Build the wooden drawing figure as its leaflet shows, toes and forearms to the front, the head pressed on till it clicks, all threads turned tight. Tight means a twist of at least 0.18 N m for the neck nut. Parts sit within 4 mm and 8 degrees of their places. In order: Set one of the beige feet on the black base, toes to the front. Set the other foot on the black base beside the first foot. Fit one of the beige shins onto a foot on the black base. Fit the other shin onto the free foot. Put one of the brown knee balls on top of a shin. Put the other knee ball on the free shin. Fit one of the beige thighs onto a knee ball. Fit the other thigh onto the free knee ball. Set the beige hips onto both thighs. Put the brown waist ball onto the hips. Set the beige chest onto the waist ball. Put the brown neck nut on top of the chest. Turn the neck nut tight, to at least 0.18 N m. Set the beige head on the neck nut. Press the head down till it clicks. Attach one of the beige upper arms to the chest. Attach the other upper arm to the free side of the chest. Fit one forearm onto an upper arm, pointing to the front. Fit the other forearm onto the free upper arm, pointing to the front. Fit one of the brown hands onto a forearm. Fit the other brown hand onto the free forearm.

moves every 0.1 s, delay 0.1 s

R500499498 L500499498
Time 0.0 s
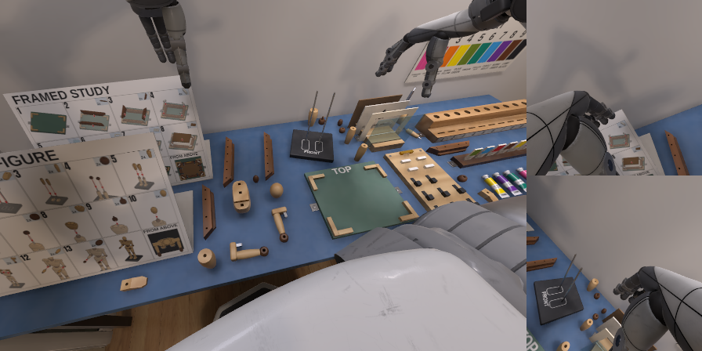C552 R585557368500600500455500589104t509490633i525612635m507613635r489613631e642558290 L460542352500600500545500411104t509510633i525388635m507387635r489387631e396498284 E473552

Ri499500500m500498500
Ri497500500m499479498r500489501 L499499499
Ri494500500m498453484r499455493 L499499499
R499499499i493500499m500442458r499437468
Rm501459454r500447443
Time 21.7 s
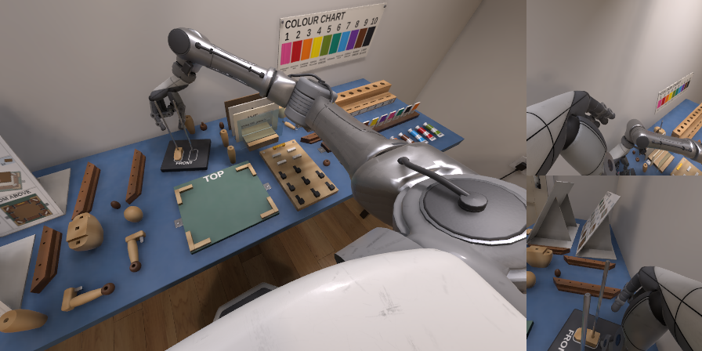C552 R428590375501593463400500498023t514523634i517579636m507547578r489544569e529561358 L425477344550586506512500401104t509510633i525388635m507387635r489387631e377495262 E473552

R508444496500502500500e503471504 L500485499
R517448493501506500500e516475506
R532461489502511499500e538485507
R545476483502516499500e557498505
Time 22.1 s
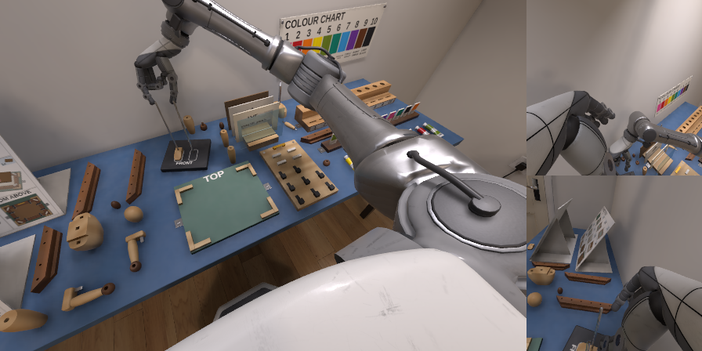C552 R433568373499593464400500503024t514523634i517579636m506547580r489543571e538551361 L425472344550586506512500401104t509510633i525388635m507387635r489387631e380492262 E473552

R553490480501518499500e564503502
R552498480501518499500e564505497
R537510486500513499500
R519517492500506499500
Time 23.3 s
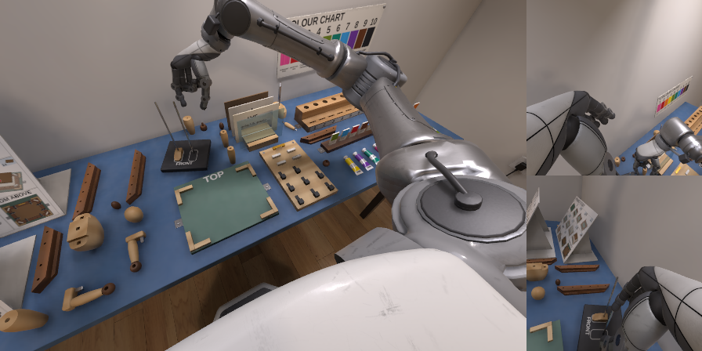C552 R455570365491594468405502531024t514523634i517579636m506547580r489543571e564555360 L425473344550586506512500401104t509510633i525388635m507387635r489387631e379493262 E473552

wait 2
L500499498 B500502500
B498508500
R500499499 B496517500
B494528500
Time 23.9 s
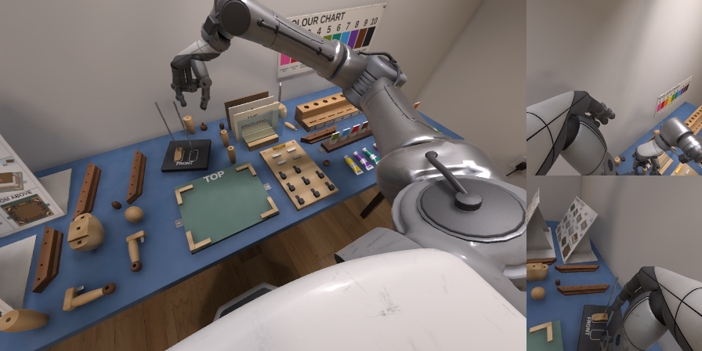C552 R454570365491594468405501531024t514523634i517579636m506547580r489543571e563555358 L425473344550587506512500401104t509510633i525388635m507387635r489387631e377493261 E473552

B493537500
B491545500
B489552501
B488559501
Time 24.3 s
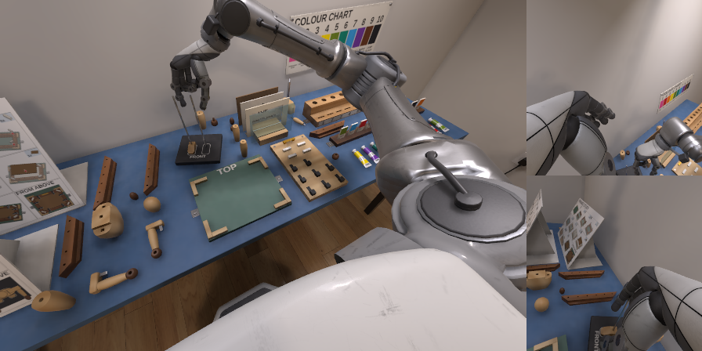C552 R454570365491594468405501531024t514523634i517579636m506547580r489543571e562555358 L425473344550586506512500401104t509510633i525388635m507387635r489387631e376493260 E473552

B487564501
B486568500
L499499498 B485570501
B485572501
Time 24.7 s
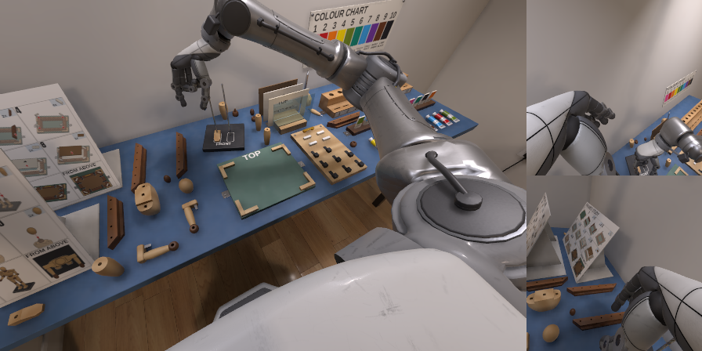C552 R454570365491594468405501531024t514523634i517579636m506547580r489543571e564555359 L425473344550586506512500401104t509510633i525388635m507387635r489387631e379493262 E473552

B485572501
B486571500
B486568500
B487564501
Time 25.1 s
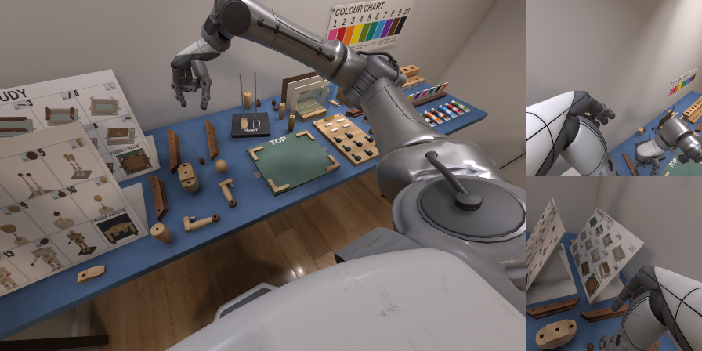C552 R455570365491594468405502531024t514523634i517579636m506547580r489543571e565555360 L425473344550586506512500401104t509510633i525388635m507387635r489387631e379493262 E473552

B488558501
B489552500
B491544500
B492536500
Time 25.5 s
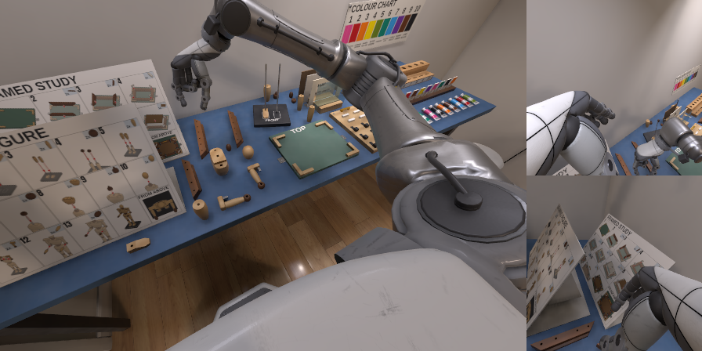C552 R455570365491594468405502531024t514523634i517579636m506547580r489543571e563555359 L425473344550586506512500401104t509510633i525388635m507387635r489387631e378493261 E473552

B495527501
B496518500
hold
hold
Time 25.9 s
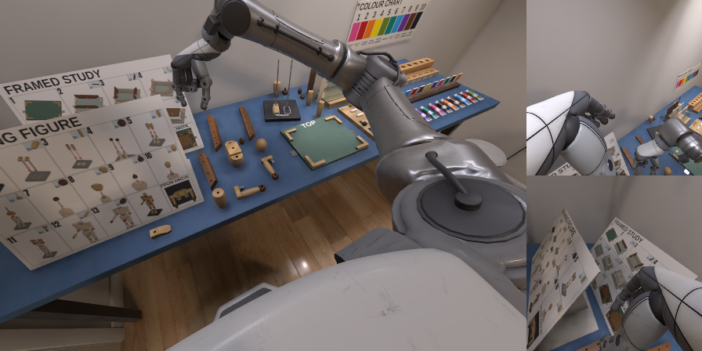C552 R455570365491594468405502531024t514523634i517579636m506547580r489543571e565555360 L425473344550586506512500401104t509510633i525388635m507387635r489387631e380493263 E473552

hold
hold
hold
hold
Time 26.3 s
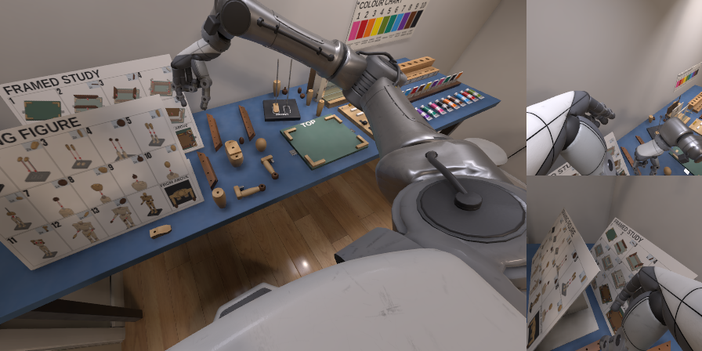C552 R455570365491594468405501531024t514523634i517579636m506547580r489543571e564555359 L425473344550587506512500401104t509510633i525388635m507387635r489387631e379493262 E473552

hold
hold
hold
R499489492500502500500
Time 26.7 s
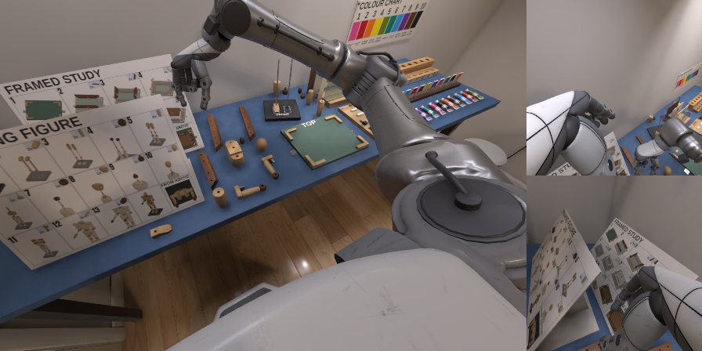C552 R455570365491594468405501531024t514523634i517579636m506547580r489543571e564555360 L425473344550586506512500401104t509510633i525388635m507387635r489387631e379493262 E473552

R496478484501505500500
R494467475501508499500
R493462469501510499500
R491461463502511499500
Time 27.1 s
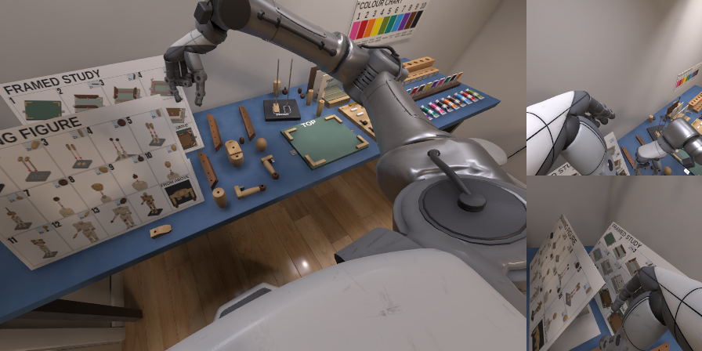C552 R453561358489595469408502539024t514523634i517579636m506547580r489543571e562548360 L425473344550586506512500401104t509510633i525388635m507387635r489387631e379493262 E473552

R489467459502511499500
R487476453501511499500
R487485450501512499500
R486495447501512499500
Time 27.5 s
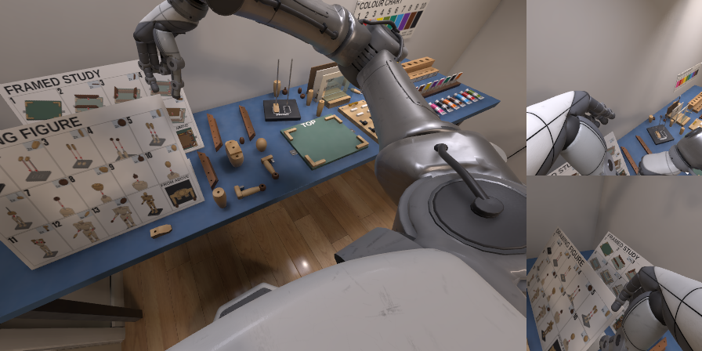C552 R448549341486595474415502553024t514523634i517579636m506547580r489543571e554538361 L425473344550586506512500401104t509510633i525388635m507387635r489387631e379493262 E473552

R486503447501511500500
R487515451501512499500
R489526456501513499500
R492537465501512499500
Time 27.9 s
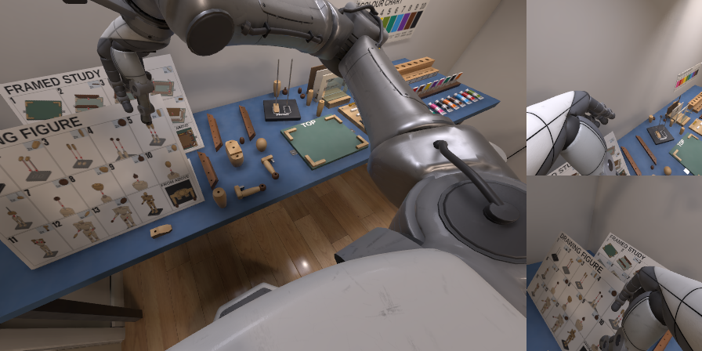C552 R442552321483596479426502567024t514523634i517579636m506547580r489543571e539535361 L425473344550586506512500401104t509510633i525388635m507387635r489387631e379493263 E473552

R494544473501511499500
R495549479501511499500
R496551482501511499500
R497551483501511499500
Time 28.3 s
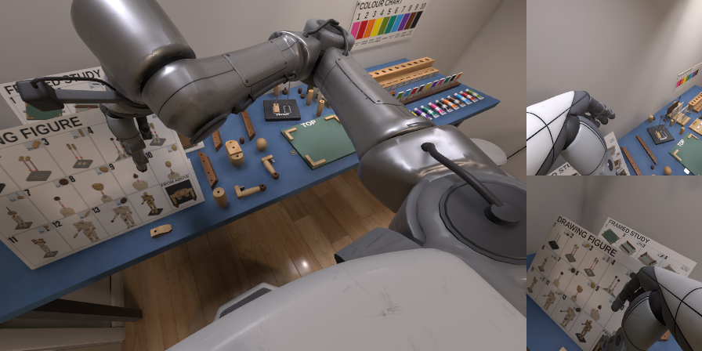C552 R439571311481597483438501578024t514523634i517579636m506547580r489543571e526544359 L425473344550586506512500401104t509510633i525388635m507387635r489387631e379493262 E473552

R497551483502511499500e474531492
R497551483502511499500e474518491
R496549484502510499500e476504492
R496544487501507500500e482500494
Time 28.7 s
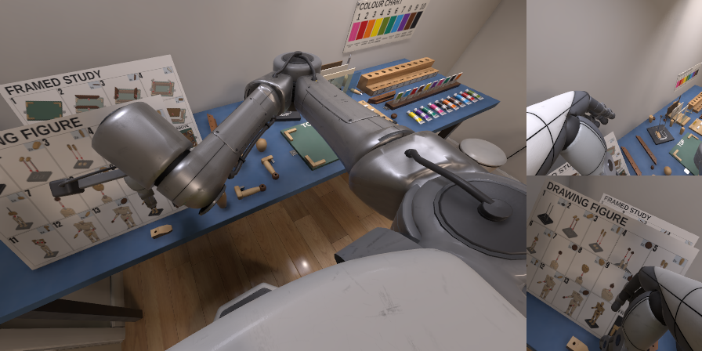C552 R438590305480597488449501586024t514523634i517579636m506547580r489543571e518552356 L425473344550586506512500401104t509510633i525388635m507387635r489387631e379493262 E473552

R497538491500504500500e488510494
R498532496500502500500e495518496
R499525498e498517497
R500515499
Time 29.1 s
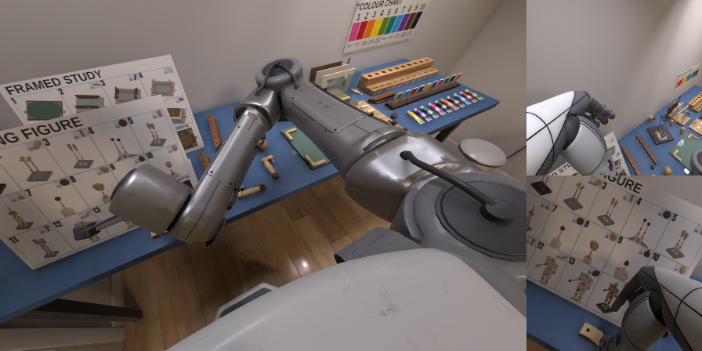C552 R436608302480597490456500590024t514523634i517579636m506547580r489543571e511557354 L425473344550586506512500401104t509510633i525388635m507387635r489387631e379493263 E473552

hold
hold
R501499499
hold
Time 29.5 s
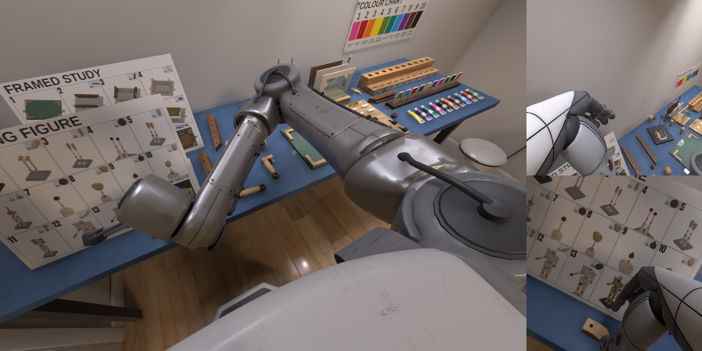C552 R436610302480597490456500590024t514523634i517579636m506547580r489543571e511558353 L425472344550586506512500401104t509510633i525388635m507387635r489387631e379492263 E473552

hold
R498508499t501503500i500496500
R496516498500501500500t500502500i500498500
R496520497t500507499i500493499m500500499r500500499
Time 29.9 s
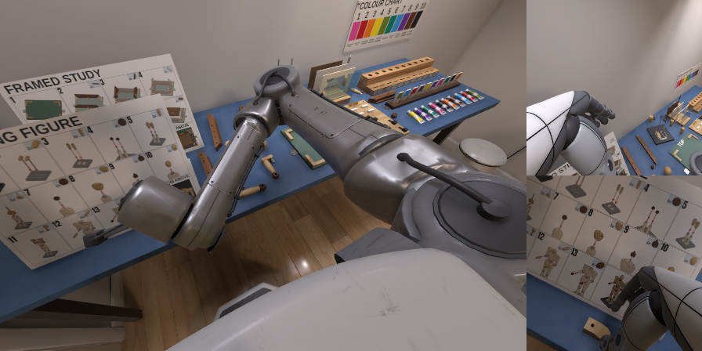C552 R435612301480597490456500590022t514524634i517577636m506547580r489543571e511558353 L425472344550586506512500401104t509510633i525388635m507387635r489387631e379492263 E473552

R497518498t500502500i499498500m500500501r500500501
R498517498t500502500i500497500m500500501r500501500
R498515498t500506499i500493499m500500499r500501498
R499509498t500499500i500499500m500501500r500501500e499502499
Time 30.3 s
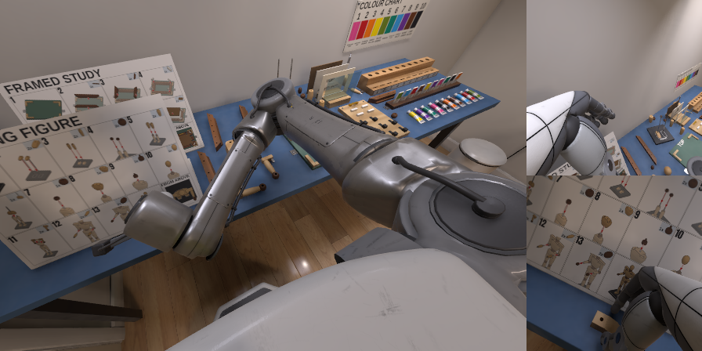C552 R433620300480597490456500590015t515529634i517573635m506547580r489544571e509566351 L425472344550586506512500401104t509510633i525388635m507387635r489387631e379492263 E473552

Rt500499500r500499501e500499500
Rm500500501
Rt500499501
Ri500498500
Rt501503501i500495500
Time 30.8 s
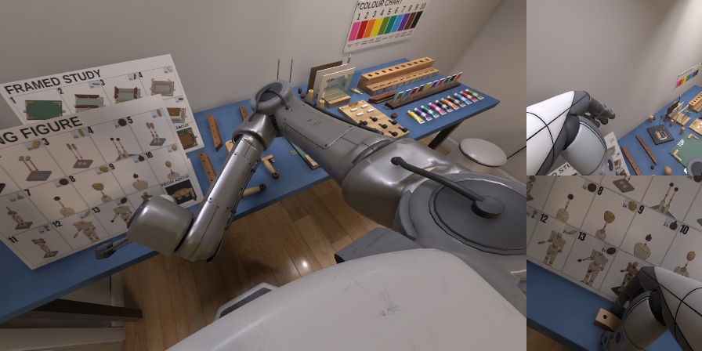C552 R433622300480597490456500590016t515528634i517574635m507547580r489543572e509566351 L425473344550586506512500401104t509510633i525388635m507387635r489387631e379493263 E473552

Rt501505500
Rt501505500i500495500
Rt501506500i500495500
Rt501505500i500495500
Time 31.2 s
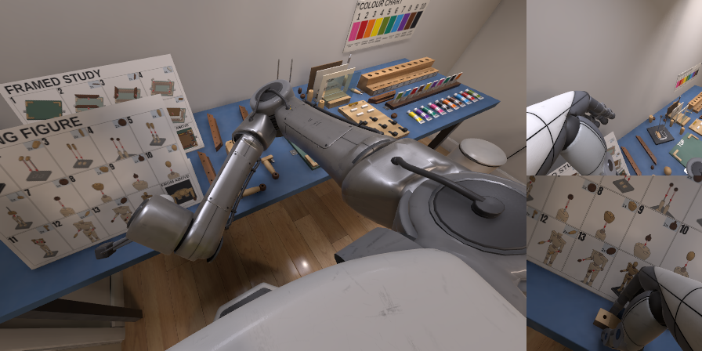C552 R433621300480597490456500590010t515532634i517568636m507547580r489543572e509565351 L425473344550586506512500401104t509510633i525388635m507387635r489387631e379493263 E473552

Rt500502499i500498499
Rt501507498i501493498m500500499r500501499
Rt501512496i502488496m500500496r500500497
Rt501515495i502486495r500500497
R501498499t501515496m500500497r500500497
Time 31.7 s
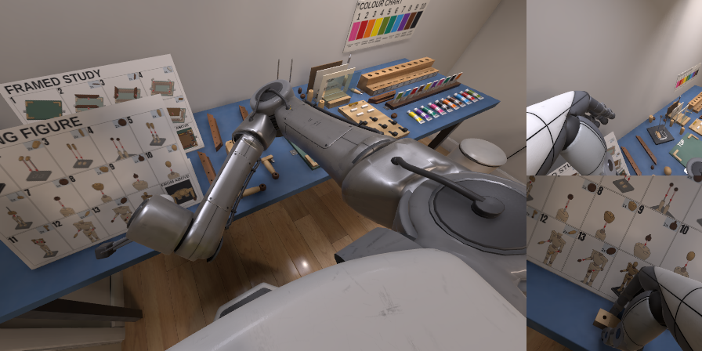C552 R433622300480597490456500590007t516533634i517566635m507547578r489543570e509565351 L425473344550586506512500401104t509510633i525388635m507387635r489387631e379493263 E473552

R501487499t501515496i502486496m500500497r500500497
R502476500t501515496i502486496m500500497r500500497
R504468505500502500500t501515496m500500497r500500497
R509466510500505500500t501514496m500500497r500501497e507478507
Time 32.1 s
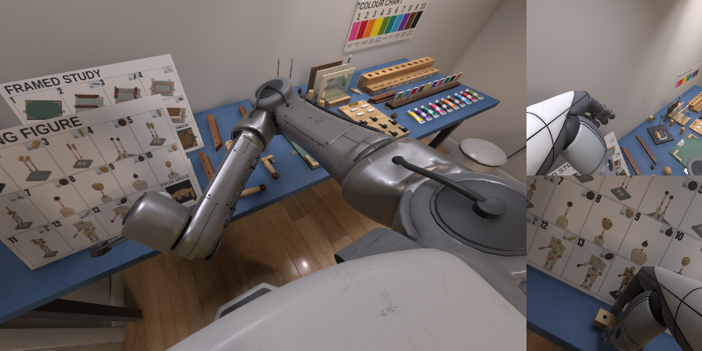C552 R433615300480597490456500590007t516534634i517566636m507547574r489543566e509561352 L425473344550586506512500401104t509510633i525388635m507387635r489387631e379493263 E473552

R516466521500510500500t501515496m500500497r500501497e515476510
R523467530500515500500t501515496m500500497r500501497e521466512
R527467536500518500500t501515496m500500497e526457513
R528467538501519500500t501515496m500501497r500501498e529446511
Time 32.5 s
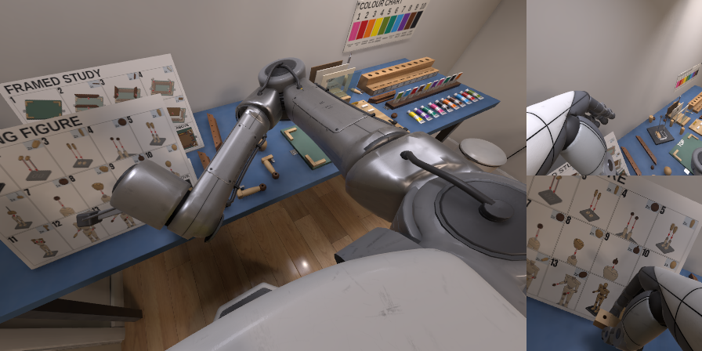C552 R440602310478597493472500596007t516534634i517566636m507547570r489545562e517548356 L425472344550586506512500401104t509510633i525388635m507387635r489387631e379492263 E473552

R529468538501519499500t501515495e531453508
R529470538500519499500t501514495r500502499e534455505
R530472540500519500500t501514496e538458503
R531475542500519500500t501514496e541466502
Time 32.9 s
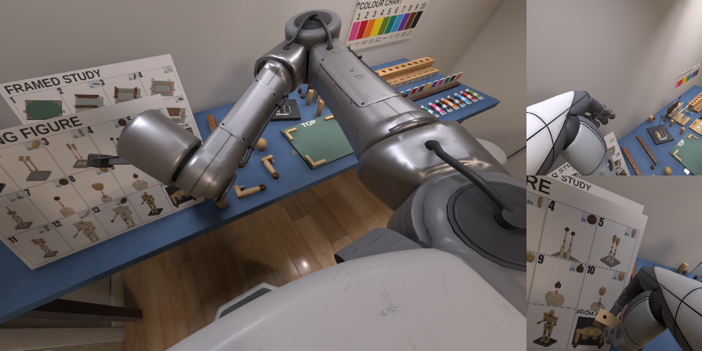C552 R451590326477597499498500600007t516534634i517566636m507548568r489546560e531529359 L425472344550586506512500401104t509510633i525388635m507387635r489387631e379493262 E473552

R532479543500519499500t501514496e539470499
R532482543500519499500t501515496e537471496
R532485544501519499500t501515496e536479496
R532488544501519500500t500514496e535490497
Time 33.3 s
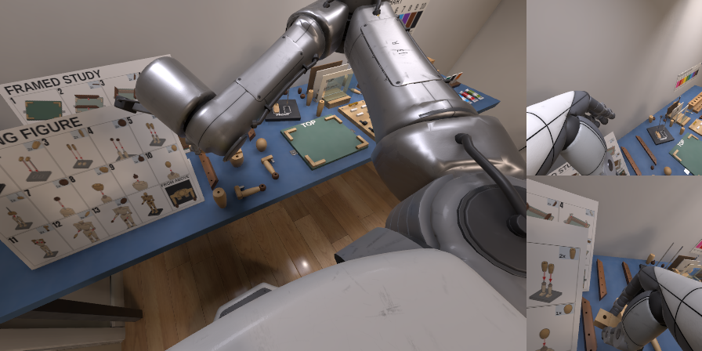C552 R464582344478597505524500597007t516534634i517566636m507548568r489547560e547518358 L425473344550586506512500401104t509510633i525388635m507387635r489387631e379493262 E473552

R533490545500519500500t500514496
R533491545500519499500t500514496
R533492545501519499500t500514496
R532492545501519499500t500514496
